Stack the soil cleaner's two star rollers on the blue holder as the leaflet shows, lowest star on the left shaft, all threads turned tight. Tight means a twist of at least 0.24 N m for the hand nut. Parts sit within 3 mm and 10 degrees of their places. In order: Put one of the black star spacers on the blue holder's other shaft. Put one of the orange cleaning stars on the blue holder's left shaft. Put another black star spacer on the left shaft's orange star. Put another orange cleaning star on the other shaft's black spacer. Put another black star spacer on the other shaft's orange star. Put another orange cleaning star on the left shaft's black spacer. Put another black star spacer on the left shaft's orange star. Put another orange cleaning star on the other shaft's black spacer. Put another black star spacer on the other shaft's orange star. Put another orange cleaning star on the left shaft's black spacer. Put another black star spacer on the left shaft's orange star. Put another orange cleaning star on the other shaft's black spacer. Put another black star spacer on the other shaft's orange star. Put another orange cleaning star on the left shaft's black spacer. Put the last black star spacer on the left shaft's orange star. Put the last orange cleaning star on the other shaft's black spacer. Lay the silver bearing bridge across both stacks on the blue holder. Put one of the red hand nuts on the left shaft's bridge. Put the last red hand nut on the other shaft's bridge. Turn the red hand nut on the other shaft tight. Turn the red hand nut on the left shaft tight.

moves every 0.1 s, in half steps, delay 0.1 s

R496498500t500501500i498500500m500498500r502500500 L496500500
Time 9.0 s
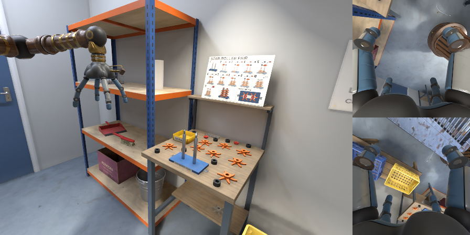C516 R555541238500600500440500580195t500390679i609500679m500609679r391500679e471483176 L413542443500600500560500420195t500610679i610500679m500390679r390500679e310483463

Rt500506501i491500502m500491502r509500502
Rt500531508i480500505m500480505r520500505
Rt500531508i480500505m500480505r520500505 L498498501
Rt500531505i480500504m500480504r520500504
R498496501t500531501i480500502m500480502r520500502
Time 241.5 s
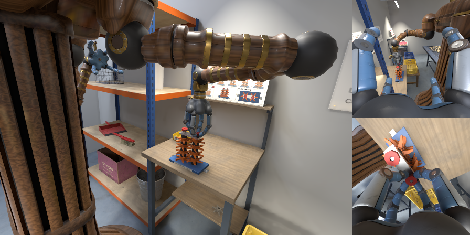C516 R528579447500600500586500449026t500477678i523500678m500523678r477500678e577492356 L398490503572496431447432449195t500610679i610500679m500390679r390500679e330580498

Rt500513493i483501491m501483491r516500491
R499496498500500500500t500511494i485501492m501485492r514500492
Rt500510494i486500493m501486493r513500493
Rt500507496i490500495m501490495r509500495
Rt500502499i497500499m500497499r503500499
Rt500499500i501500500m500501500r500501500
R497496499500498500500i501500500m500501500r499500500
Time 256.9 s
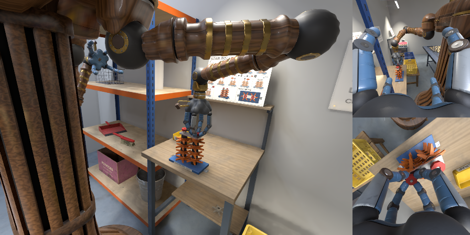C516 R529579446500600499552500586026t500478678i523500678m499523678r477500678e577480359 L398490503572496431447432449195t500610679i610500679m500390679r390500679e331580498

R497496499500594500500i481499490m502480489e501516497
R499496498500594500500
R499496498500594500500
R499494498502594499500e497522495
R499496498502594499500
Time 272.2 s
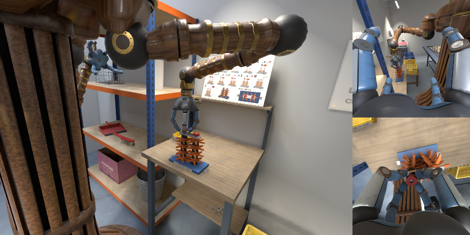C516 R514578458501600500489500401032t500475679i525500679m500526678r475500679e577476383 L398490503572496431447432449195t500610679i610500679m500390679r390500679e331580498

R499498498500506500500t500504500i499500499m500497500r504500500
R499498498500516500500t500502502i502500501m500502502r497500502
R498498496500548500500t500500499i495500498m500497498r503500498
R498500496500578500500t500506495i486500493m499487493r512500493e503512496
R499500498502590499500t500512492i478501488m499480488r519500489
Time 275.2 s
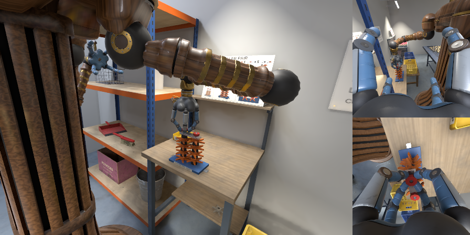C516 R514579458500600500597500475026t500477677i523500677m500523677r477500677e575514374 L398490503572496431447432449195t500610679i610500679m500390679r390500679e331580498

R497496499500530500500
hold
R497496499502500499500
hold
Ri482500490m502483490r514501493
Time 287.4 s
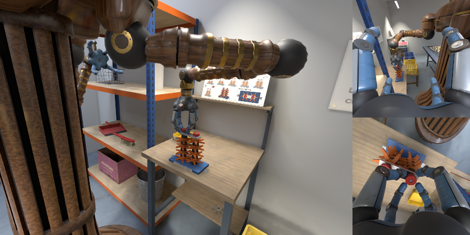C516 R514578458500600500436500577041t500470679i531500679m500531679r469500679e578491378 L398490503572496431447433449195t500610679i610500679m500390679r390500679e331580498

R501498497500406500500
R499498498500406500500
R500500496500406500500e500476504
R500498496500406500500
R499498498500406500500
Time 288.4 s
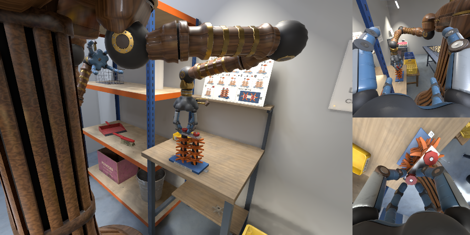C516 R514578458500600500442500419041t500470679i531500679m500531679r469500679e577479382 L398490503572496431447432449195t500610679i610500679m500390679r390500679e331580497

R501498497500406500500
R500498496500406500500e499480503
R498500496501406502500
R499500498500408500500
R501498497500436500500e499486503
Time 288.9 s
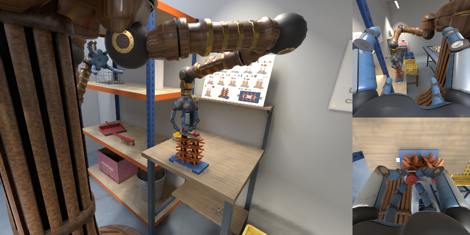C516 R514578458501600500528499404041t500470679i531500679m500531679r469500679e577474383 L398490503572496431447433449195t500610679i610500679m500390679r390500679e331580497

R501498497500474500500
hold
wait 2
R499498498
hold
R499500498
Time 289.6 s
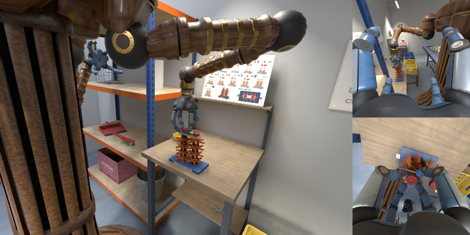C516 R514578458501600500539499408041t500470679i531500679m500531679r469500679e577473384 L398490503572496431447432449195t500610679i610500679m500390679r390500679e331580498

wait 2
Ri499500500m500499500r501500500
Rt500504500i495500500m500495500r505500500
hold
R499500498500504500500t500504500i495500500m500494500r505500500
R499500498500508500500t500504500i495500500m500494500r505500500
R498498496501516502500t500504500i495500500r505500500
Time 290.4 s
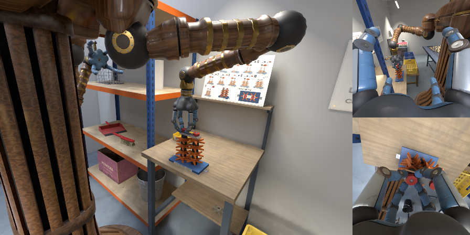C516 R514578458501600499537499407032t500474679i526500679m500526679r474500679e577473384 L398490503572496431447432449195t500610679i610500679m500390679r390500679e331580498

R498498496503546501500t500500499i497500499m500497498r502500499
R499500498502578499500t500505497i489501494m500489494r509500495e504514494
R499500498500592500500t500511494i481501489m500481489r517500490
R499498498500594500500t500514493i478501487m500478488r521500488
R499498498500594500500r520500489e500518500
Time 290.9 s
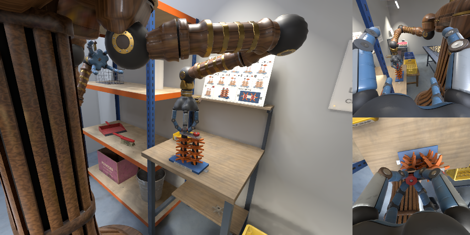C516 R514578458500600500477500403027t500477678i524499679m500523678r477500678e577478382 L398490503573496431447432449195t500610679i610500679m500390679r390500679e331580498

R498498496500594500500
R498496496500596500500i480501489
R499496498500596500500m500480489e500520500
R499498498500594500500
R498496496500594500500
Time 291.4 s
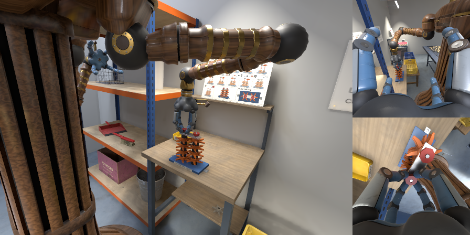C516 R514579458500600500413500451026t500477678i523499678m499523678r478499678e578482381 L398490503573496431447432449195t500610679i610500679m500390679r390500679e330580498

R498496496500594500500e501516497
R498498496500594500500
R498496496500594500500
R498496496500594500500
R498496496500594500500e499524498
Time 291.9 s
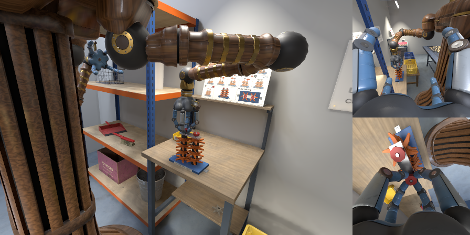C516 R514579458501600500412500547026t500477678i523500678m499523678r477499678e578490379 L398490503573496431447432449195t500610679i610500679m500390679r390500679e330580498

R498496496500594500500
R498496496500594500500i480500489m502480489r520502489e500522496
R498496496500594500500
R496496497500594500500e499524498
R496496497501594502500
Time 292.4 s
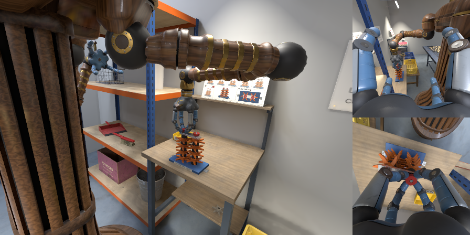C516 R514579458501600500483500598026t500477678i523500678m499523679r477500678e578496378 L398490503573496431447432449195t500610679i610500679m500390679r390500679e331580498

R496496497501594502500e497526495
R496496497500594500500
R496496497500594500500
R496496497500596500500e496528497
R496496497500596500500
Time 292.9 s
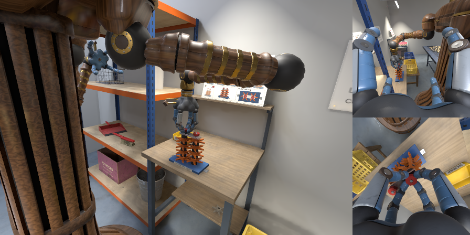C516 R514579458500600500567500574026t500477678i523500678m500523679r477500678e577504376 L398490503572496431447432449195t500610679i610500679m500390679r390500679e331580498

R496496497500594500500
R497496499502594499500e495530498
R497496499502594499500
R497496499500594500500e495530498
R499496498500584500500
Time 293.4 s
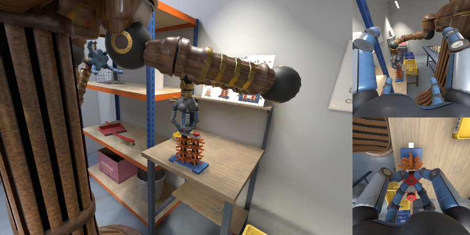C516 R514579458501600500600499492026t500477678i523500678m500523679r478500678e575513375 L398490503572496431447432449195t500610679i610500679m500390679r390500679e331580498

R499496498500550500500
hold
Rt500510495i483500491m501483491r517500491
R497496499502500499500t500508496i486500493m501486493r514500493
hold
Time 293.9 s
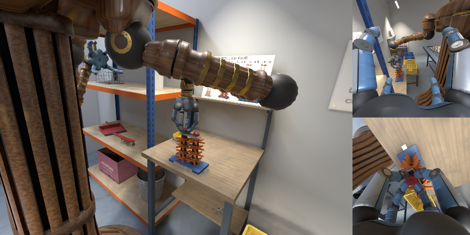C516 R514579458500600499593500462026t500477678i523500678m500523679r477500678e575516375 L398490503572496431447432449195t500610679i610500679m500390679r390500679e331580498

Rt500509495i485500492m501485492r515500492
R499496498t500507496i488500494m501488494r511500494
Rt500502499i497500498m500496498r503500498
R499496498500498500500t500499500i501500500m500501500r499500500
Rt500499500i501500500m500501500r499500500
R499496498500498500500t500498500i502500500m500502500r499500500
R499498498500494500500t500498500i502500500m500502500r498500500
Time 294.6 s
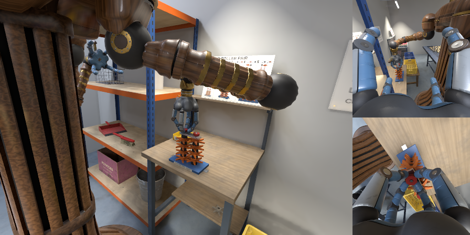C516 R514578458501600500593499463030t500475678i525500679m500525679r475500679e575516374 L398490503572496431447432449195t500610679i610500679m500390679r390500679e331580498

R499498498500480500500t500496500i505500500m500505500r495500500
R498500496500448500500r495500500e505480502
R498500496500420500500t500497501
R499498498500408500500e509462505
R499498498500406500500
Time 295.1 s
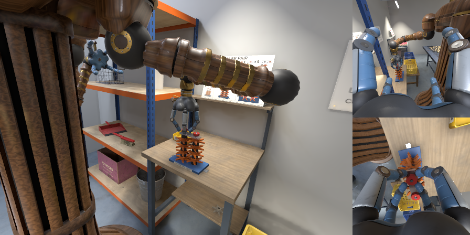C516 R514578458501600500600499508040t500470679i530500679m500530679r470500679e576509375 L398490503572496431447432449195t500610679i610500679m500390679r390500679e331580498

R501498497500406500500t500499500
R501498497500406500500e505470502
R499498498500406500500
R499500498500406500500
R499500498498406501500e504472507
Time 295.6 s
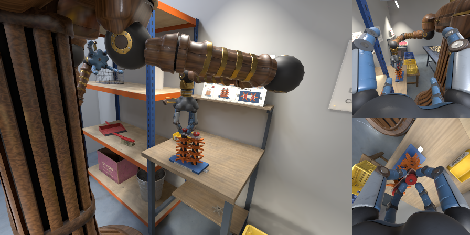C516 R514578458501600500554499584042t500469679i531500679m500531679r470500679e577501376 L398490503572496431447432449195t500610679i610500679m500390679r390500679e331580498

R501498497498406501500
R499498498500406500500e502470508
R498498496500406500500
R498498496500406500500e504470503
R501500497500406500500
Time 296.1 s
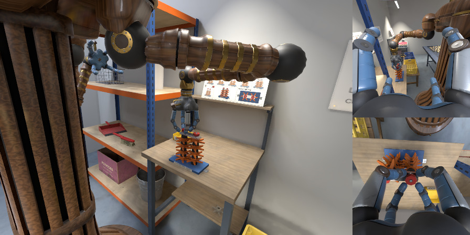C516 R514578458501600500476500597042t500469679i531500679m500531679r470500679e578495378 L398490503572496431447432449195t500610679i610500679m500390679r390500679e331580497

R499498498500406500500
R499498498500406500500e501474506
R499500498500406500500
R499500498500406500500
R501498497500406500500e500474504
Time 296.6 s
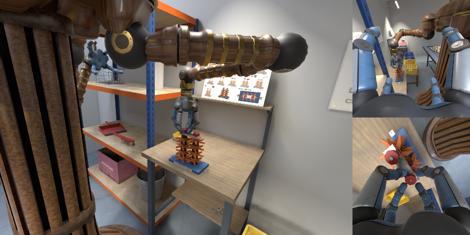C516 R514578458501600500409501541042t500469679i531500679m500531679r470500679e578487380 L398490503572496431447432449195t500610679i610500679m500390679r390500679e331580498

R501498497500406500500
R498498496500406500500
R498498496500406500500
R501498497500406500500e497476508
R499498498500406500500
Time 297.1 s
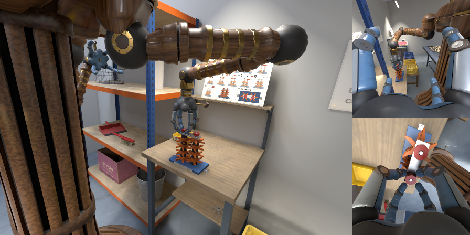C516 R514578458501600500417500445042t500469679i531500679m500531679r470500679e578480381 L398490503572496431447432449195t500610679i610500679m500390679r390500679e331580498

R499498498500406500500
R499500498500406500500e500480504
R501500497500406500500
R501498497500406500500
R499498498500408500500e498484505
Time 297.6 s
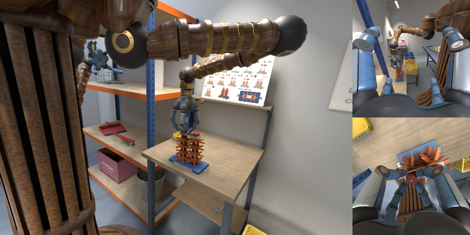C516 R514578458501600500492500400042t500469679i531500679m500531679r470500679e577475383 L398490503572496431447432449195t500610679i610500679m500390679r390500679e331580497

R498498496501418502500
R498498496501454502500
R501500497500488500500
hold
hold
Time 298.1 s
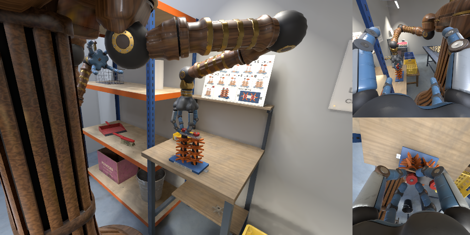C516 R514578458500600500539500408042t500469679i531500679m500531679r470500679e577473383 L398490503572496431447433449195t500610679i610500679m500390679r390500679e331580498

hold
Rt500501500i499500500m500498499r501500500
Rt500505500i495500500m500494499r505500500
hold
R498498496500502500500t500505500i495500500m500495500r505500500
R499498498500508500500t500505500i494500500m500496500r505500500
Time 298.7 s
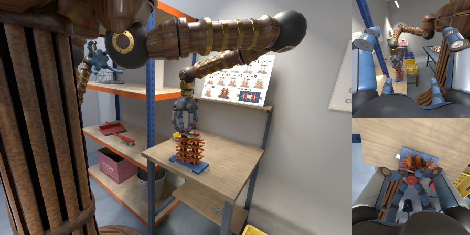C516 R514578458500600500538500407031t500474679i526500679m500525679r474500679e577473383 L398490503572496431447432449195t500610679i610500679m500390679r390500679e331580498

R499498498500518500500t500501499i497500499m500498499r502500499
R499500498500546500500t500505497i491500495m500492496r507500496e502506499
R499500498500578500500t500508495i486501492m500486493r513500493
R498498496502592499500t500510495i483501491m500484492r515500492
R498498496502594499500t500511494i482501490m500482490r516500491e502516495
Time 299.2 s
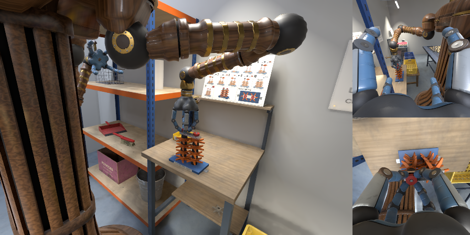C516 R514578458500600500485500401027t500477678i524499679m500523678r477500678e577476382 L398490503573496431447432449195t500610679i610500679m500390679r390500679e331580498

R499498498500594500500t500513493i480501488m500481489r518500490
R499496498500594500500r518501490
R499496498500596500500e504518494
R498496496500596500500i481501489
R498496496500594500500
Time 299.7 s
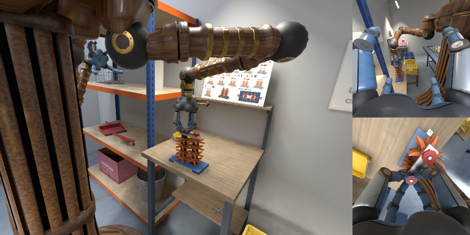C516 R514579458500600500413500451026t500477678i523500678m499523678r477499678e578482381 L398490503572496431447432449195t500610679i610500679m500390679r390500679e331580497

R498496496500594500500e502518495
R498496496500594500500
R498496496500594500500
R498496496500594500500e499520498
R498496496500594500500
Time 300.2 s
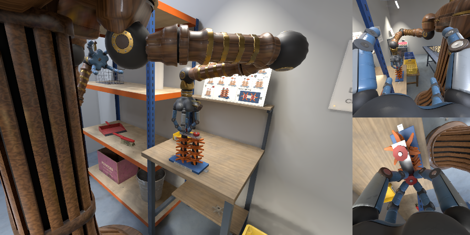C516 R514579458500600500408500539026t500477678i523500678m499523678r477499678e578488379 L398490503573496431447432449195t500610679i610500679m500390679r390500679e331580498

R498496496500594500500
R498496496500594500500e499522498
R496496497500594500500i481500490m502481490
R496496497500594500500e501520497
R496496497501594502500
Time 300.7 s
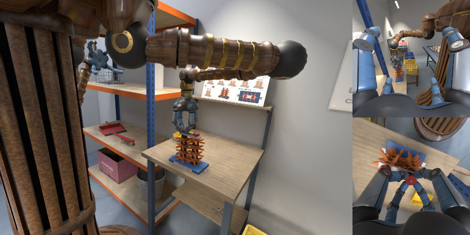C516 R514579458501600500465500594026t500477678i523500678m499523678r477499678e578493378 L398490503572496431447432449195t500610679i610500679m500390679r390500679e331580497

R496496497500594500500
R496496497500594500500
R496496497501594502500e497522495
R496496497501594502500
R496496497500594500500
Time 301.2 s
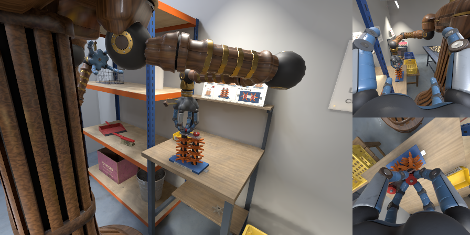C516 R514579458500600500552500585026t500477678i523500678m499523678r477500678e577500376 L398490503572496431447432449195t500610679i610500679m500390679r390500679e330580498

R497494499500594500500
R497496499500594500500e496528500
R497496499500596500500
R497494499500596500500i481499489m502480489
R497494499502594499500e494532496
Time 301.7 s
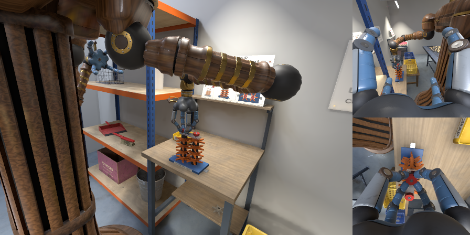C516 R514579458500600499600500501026t500477678i523500678m500523678r477500678e576511375 L398490503572496431447432449195t500610679i610500679m500390679r390500679e331580498

R497496499502584499500
R499494498500550500500
R499494498500516500500
hold
Rt500510495i484501491m501483491r515501492
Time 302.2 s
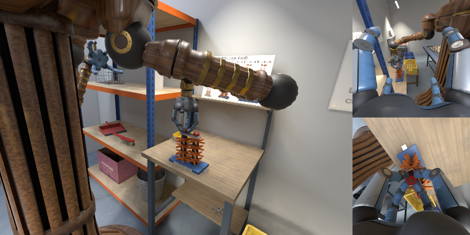C516 R514579458500600500592499462026t500477678i524499678m500523678r478500678e575516374 L398490503573496431447432449195t500610679i610500679m500390679r390500679e331580498

Rt500505497i491500495m501490495r508500496
Rt500502499i497500499m500497499r502500499
Rt500499500i500499500m500501500r499500500
R497496499500498500500i501500500m500501500r499500500
R499496498500496500500t500499499i501500499m500501499r499500499
R499498498500492500500t500498499i502500499m500501499r498500499
R499500498500482500500t500496500i503500500m500503500r497500500
